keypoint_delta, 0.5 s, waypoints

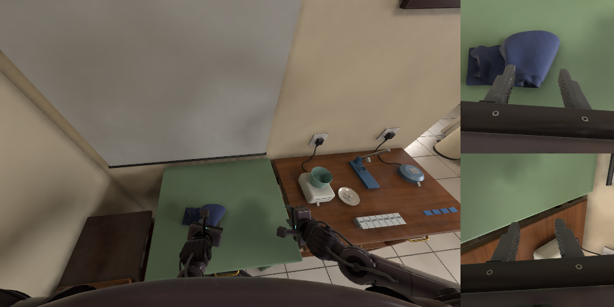R 228 647 237, -7 77 64, -9 -64 76, 45. L -78 682 218, 7 76 64, 98 7 -19, 56. Base. Head 0 50. Camera 1562, 0 76 65, 100 0 0

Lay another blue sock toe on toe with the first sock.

R500500500 L552521486447524497446451521 B500500500
